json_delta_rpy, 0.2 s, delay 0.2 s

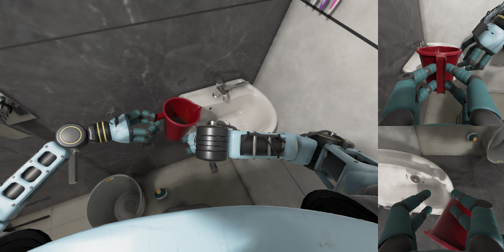R 356 -73 1007, 47 -1 -88, -20 97 -12, 37, tips 19 -26 131, 19 26 131, -19 26 131, -19 -26 132. L 407 70 1057, 26 -92 -29, -96 -28 2, 11, tips 19 13 131, 19 -13 131, -19 -13 130, -19 13 130. Base. Camera 120 -8 1504, 51 -6 -86, -12 -99 0

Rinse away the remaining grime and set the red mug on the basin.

{"right": {"position": {"x": -0.9, "y": 7.0, "z": -1.1}, "rotation": {"roll": -0.2, "pitch": -0.3, "yaw": 0.0}}, "left": {"position": {"x": 0.0, "y": 0.4, "z": 0.0}, "rotation": {"roll": -0.1, "pitch": -0.1, "yaw": 0.1}, "grip": 0.00}}
